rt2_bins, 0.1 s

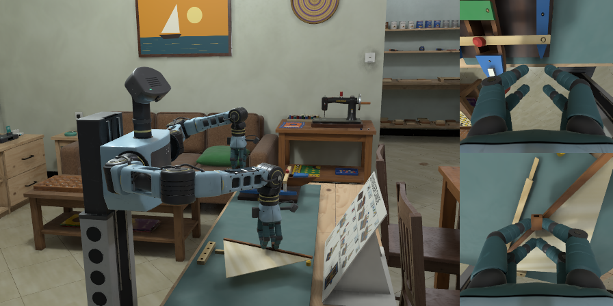R 516 -169 75, 0 -1 -100, 39 -92 1, 9, tips 19 -12 130, 19 13 130, -19 5 129, -19 -5 129. L 303 453 159, 0 1 -100, -3 -100 -1, 23, tips 19 20 131, 19 -19 132, -19 -19 131, -19 19 131. Base. Camera 690 -1534 687, -20 95 -23, 98 21 -2

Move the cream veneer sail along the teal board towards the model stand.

0 125 150 128 128 128 151 255 128 128 128 128 128 128 128 128 128 128 128 128 128 128 128 128 128 128 203 128 128 128 128 128 128 128 128 128 128 128 128 128 128 128
